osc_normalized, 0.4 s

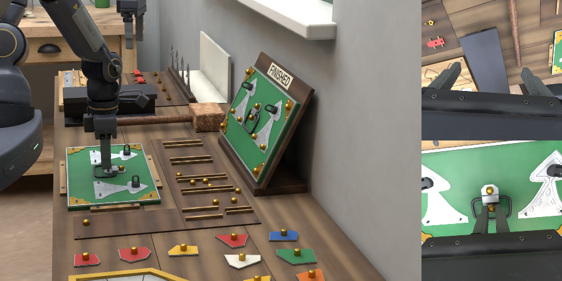R 358 21 31, 0 0 -100, 32 -95 0, 12. L 330 451 228, 0 0 -100, 0 -100 0, 110. Base. Camera 775 -1411 590, -12 94 -32, 99 13 1

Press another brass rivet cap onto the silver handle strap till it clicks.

[0.000, -0.001, -0.069, 0.000, 0.000, 0.000, 1.00, 0.000, 0.000, 0.000, 0.000, 0.000, 0.000, -1.00, 0.000, 0.000, 0.000]
